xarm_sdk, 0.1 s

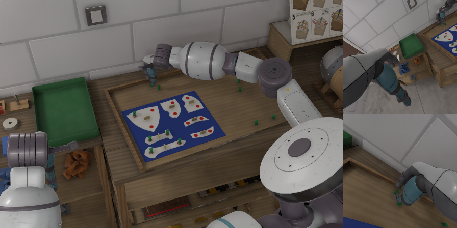R 1041 14 59, 3 -1 -100, 99 -14 4, 22, tips 21 37 153, 34 79 155, 9 79 155. L 561 563 310, 0 0 -100, -100 0 0, 119, tips 21 14 152, 30 -130 154, 6 -130 154. Base. Camera -179 544 1221, 61 -32 -72, -45 -89 1
right.set_servo_cartesian([1041.0, 13.6, 59.2, 178.0, 0.2, 82.1])
right.set_gripper_position(158)
right.move_thumb(20.8, 36.6, 153.3)
right.move_index(33.7, 79.2, 154.8)
right.move_middle(8.7, 78.8, 154.8)
left.set_servo_cartesian([560.7, 562.7, 310.1, -180.0, 0.0, -90.0])
left.set_gripper_position(850)
left.move_thumb(21.4, 13.5, 151.9)
left.move_index(29.9, -129.6, 153.6)
left.move_middle(5.8, -130.1, 154.5)
base.move(0.0, 0.0, 0.0)

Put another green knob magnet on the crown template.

right.set_servo_cartesian([1044.1, 13.1, 54.2, 177.9, 0.2, 82.1])
right.set_gripper_position(140)
right.move_thumb(20.9, 38.6, 153.3)
right.move_index(33.7, 77.2, 154.8)
right.move_middle(8.7, 76.8, 154.8)
left.set_servo_cartesian([561.0, 562.6, 309.8, -180.0, 0.0, -90.0])
base.move(0.1, -0.1, 0.0)
